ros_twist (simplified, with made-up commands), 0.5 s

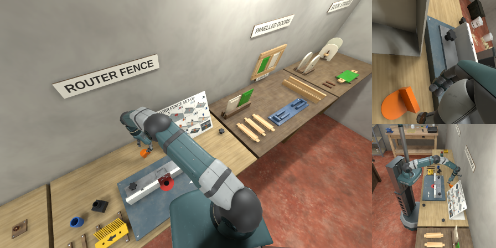R 516 345 110, -6 32 -94, -47 -84 -26, 44, tips 15 17 124, 21 76 125, 4 76 125. Base. Camera 15 160 925, 62 -11 -78, -17 -99 0

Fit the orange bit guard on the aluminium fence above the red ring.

twist: {linear: {x: 0.005, y: -0.002, z: -0.031}, angular: {x: -0.05, y: 0.00, z: -0.07}}
gripper: {position: 0.043}
thumb: {thumb_x: 0.000, thumb_y: 0.000, thumb_z: 0.000}
index: {index_x: 0.000, index_y: 0.000, index_z: 0.000}
middle: {middle_x: 0.000, middle_y: 0.000, middle_z: 0.000}
cmd_vel: {linear: {x: 0.000, y: 0.000}, angular: {z: 0.000}}
